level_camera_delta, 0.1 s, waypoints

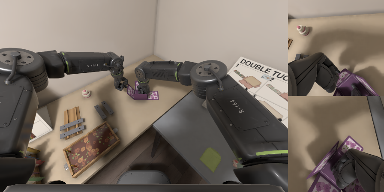R -30 522 463, -60 80 7, 80 60 1, 0, tips 18 37 68, 15 39 104, 5 36 62, -8 33 56, -19 32 50. L -103 471 465, 64 77 5, 77 -64 -7, 0, tips 18 -37 68, 14 -43 105, 5 -36 62, -8 -34 55, -19 -33 50. Base. Head 0 50. Camera 533, 0 77 64, 100 0 0

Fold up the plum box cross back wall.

R500504500499500500500t500500500i497519503m500500500r500500500l501500501 L546490499502500500500t501500501i500501500m500500500r500500500l500500500 B500500500 E497499
